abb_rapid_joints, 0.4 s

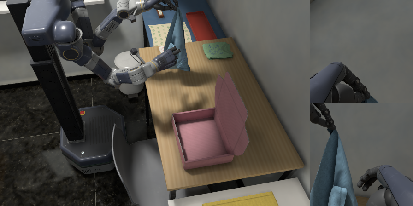R joints -1 36 45 106 56 -94 -15, 531 -242 1130, 44 72 -53, 81 -7 58, 41, tips 15 19 124, 23 75 125, 6 76 125, -10 40 66, -21 39 59. L joints -71 62 32 89 -62 -38 16, 569 -138 1311, 88 -18 -43, -44 0 -90, 0, tips 13 -47 123, 22 -41 122, 6 -53 127, -10 -43 56, -22 -42 51. Torso joints 601. Base. Camera 296 -1223 1996, 10 62 -78, 98 -17 -1
T_ROB_R: MoveAbsJ [-1.1,35.7,45.3,105.5,55.8,-93.9,-14.6], vmax, fine, tool0;
T_ROB_R: g_MoveTo 41.4;
T_ROB_R: Set_thumb [15.4,19.2,124.1];
T_ROB_R: Set_index [23.3,75.5,124.9];
T_ROB_R: Set_middle [6.2,75.7,125.0];
T_ROB_R: Set_ring [-10.0,40.1,65.7];
T_ROB_R: Set_little [-21.4,39.1,59.5];
T_ROB_L: MoveAbsJ [-71.5,62.1,32.2,89.5,-61.5,-37.7,15.9], vmax, fine, tool0;
T_ROB_L: g_MoveTo 0.0;
T_ROB_L: Set_thumb [12.8,-47.2,122.6];
T_ROB_L: Set_index [21.9,-41.2,122.3];
T_ROB_L: Set_middle [6.1,-53.2,127.1];
T_ROB_L: Set_ring [-10.1,-43.1,55.9];
T_ROB_L: Set_little [-21.7,-41.7,51.0];
Set_torso [601.3];
Set_base [0.0,0.0,0.0];

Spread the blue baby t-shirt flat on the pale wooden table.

T_ROB_R: MoveAbsJ [-0.4,35.1,48.2,101.5,57.8,-96.6,-4.8], vmax, fine, tool0;
T_ROB_R: g_MoveTo 42.9;
T_ROB_R: Set_thumb [15.5,17.7,124.2];
T_ROB_R: Set_index [23.4,76.1,124.9];
T_ROB_R: Set_middle [6.2,76.2,125.1];
T_ROB_R: Set_ring [-10.0,40.1,65.8];
T_ROB_R: Set_little [-21.1,39.2,59.7];
T_ROB_L: g_MoveTo 0.5;
T_ROB_L: Set_thumb [21.0,-82.6,99.5];
T_ROB_L: Set_index [15.4,-27.5,113.4];
T_ROB_L: Set_middle [3.8,-29.1,111.3];
T_ROB_L: Set_ring [-10.2,-43.3,55.7];
T_ROB_L: Set_little [-21.3,-41.6,51.0];
Set_base [0.2,0.0,0.0];
